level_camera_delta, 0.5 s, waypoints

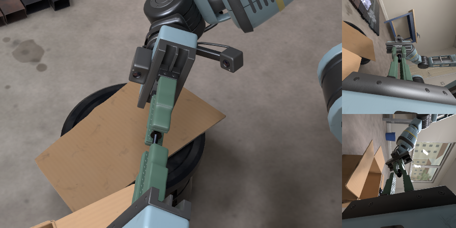R -11 523 420, -10 -1 -99, 26 -96 -1, 20. L -15 523 375, 10 0 99, 49 -87 -5, 8. Camera 889, 1 76 65, 100 -1 0

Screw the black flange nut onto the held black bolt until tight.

R500499498514502635500 L500500500500500500492
